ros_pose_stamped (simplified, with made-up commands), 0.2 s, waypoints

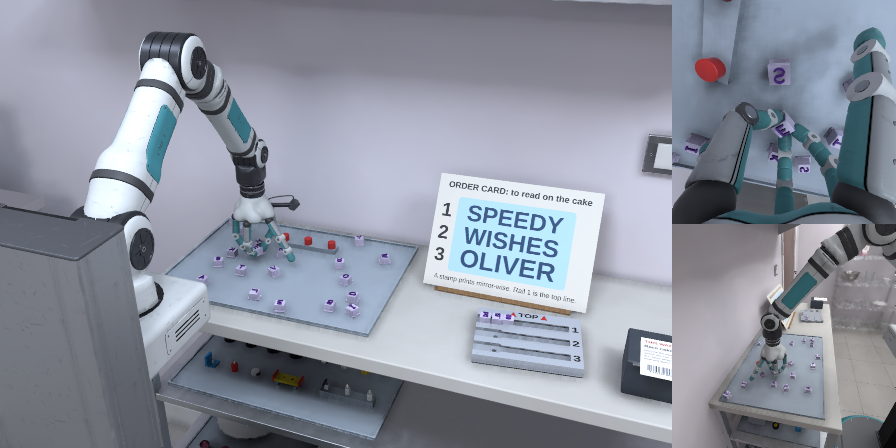R 624 50 32, 0 0 -100, -85 52 0, 18, tips 0 -17 146, 103 -34 137, 9 14 146, -9 15 147, -101 -33 139. Base. Camera -716 -707 860, 83 34 -45, 37 -93 -2
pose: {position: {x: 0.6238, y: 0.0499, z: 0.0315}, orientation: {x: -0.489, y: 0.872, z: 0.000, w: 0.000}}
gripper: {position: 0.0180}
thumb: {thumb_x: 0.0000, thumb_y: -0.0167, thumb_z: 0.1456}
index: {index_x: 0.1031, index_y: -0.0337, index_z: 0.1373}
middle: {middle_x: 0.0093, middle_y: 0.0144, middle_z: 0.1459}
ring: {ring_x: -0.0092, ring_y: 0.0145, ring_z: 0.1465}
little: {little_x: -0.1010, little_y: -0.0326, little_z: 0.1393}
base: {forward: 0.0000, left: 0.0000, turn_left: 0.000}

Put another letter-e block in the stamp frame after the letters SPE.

pose: {position: {x: 0.6191, y: 0.0266, z: 0.0595}, orientation: {x: -0.419, y: 0.908, z: 0.000, w: 0.000}}
gripper: {position: 0.0033}
thumb: {thumb_x: 0.0000, thumb_y: -0.0040, thumb_z: 0.1389}
index: {index_x: 0.0971, index_y: -0.0317, index_z: 0.1413}
middle: {middle_x: 0.0040, middle_y: 0.0046, middle_z: 0.1409}
ring: {ring_x: -0.0032, ring_y: 0.0025, ring_z: 0.1395}
little: {little_x: -0.0999, little_y: -0.0325, little_z: 0.1394}
